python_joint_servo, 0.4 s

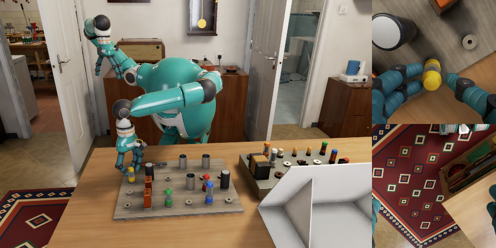R joints 24 134 47 117 -34 97 148, 301 -218 314, 0 0 -100, 0 100 0, 126, tips 0 -75 146, 12 74 147, -12 74 147. L joints 122 49 -90 69 -76 84 39, 623 143 71, -1 1 -100, 100 -10 -1, 26, tips 0 22 145, 12 -21 147, -12 -21 147. Torso joints 375. Base. Camera 1225 681 610, -81 -41 -41, -46 89 0
right.servo_j([0.411, 2.347, 0.818, 2.050, -0.600, 1.686, 2.590])
right.gripper.move(0.126)
right.move_thumb(0.000, -0.075, 0.146)
right.move_index(0.012, 0.074, 0.147)
right.move_middle(-0.012, 0.074, 0.147)
left.servo_j([2.123, 0.863, -1.577, 1.209, -1.321, 1.458, 0.679])
left.gripper.move(0.026)
left.move_thumb(0.000, 0.022, 0.145)
left.move_index(0.012, -0.021, 0.147)
left.move_middle(-0.012, -0.021, 0.147)
torso.move(0.375)
base.move(0.000, 0.000, 0.000)

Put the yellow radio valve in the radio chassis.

left.servo_j([2.117, 0.863, -1.579, 1.212, -1.324, 1.451, 0.681])
left.gripper.move(0.018)
left.move_thumb(0.000, 0.018, 0.146)
left.move_index(0.012, -0.016, 0.147)
left.move_middle(-0.012, -0.016, 0.147)
